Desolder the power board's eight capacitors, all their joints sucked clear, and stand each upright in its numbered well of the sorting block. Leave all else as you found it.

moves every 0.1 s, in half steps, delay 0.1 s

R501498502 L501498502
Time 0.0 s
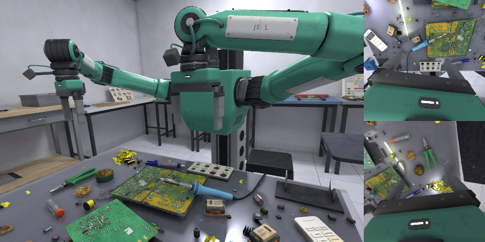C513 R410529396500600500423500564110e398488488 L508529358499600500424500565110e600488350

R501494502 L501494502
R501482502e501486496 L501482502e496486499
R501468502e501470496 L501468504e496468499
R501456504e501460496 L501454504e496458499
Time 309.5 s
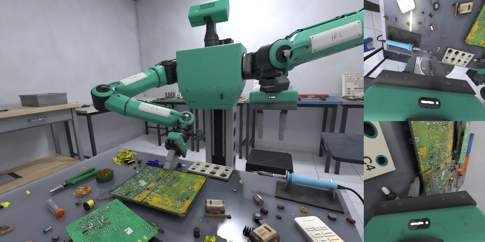C513 R484579396468565431473424441026e414516450 L560544373500600500409500542040e648466388

hold
R501498502498500501474
hold
hold
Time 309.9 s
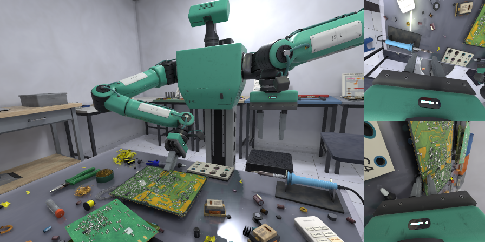C513 R484579396468563430474423442013e414516450 L560544373500600500409500542040e648466388

hold
hold
R499492503
R497480499e493478498
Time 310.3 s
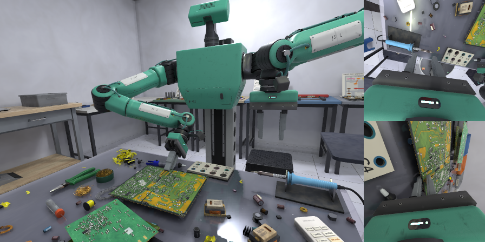C513 R484578396467562429474422443012e414516450 L560544373500600500409500542040e648466388

R496464495e487466498
R494452489e485464501
R490446482e482462504
R488444477e482458504
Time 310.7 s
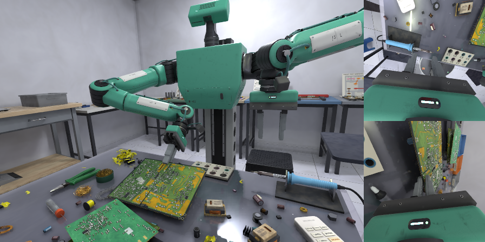C513 R482568393467563429474422443007e413508449 L560544373500600500409500542040e648466388

R484448472e483460506
R483450468e484464508
R483456470503500497500e489468506
R487460475e489472506
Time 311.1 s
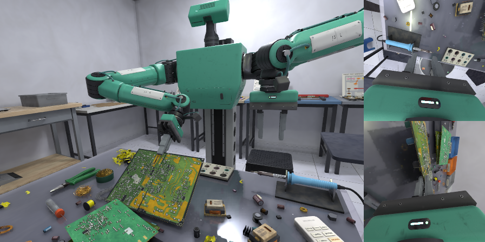C513 R479558386468564430474423442004e410500450 L560544373500600500409500542040e648466388

R490442484e489466506
R495422498502502495500e491452505
R496408501502508487500
R494416502505512479500
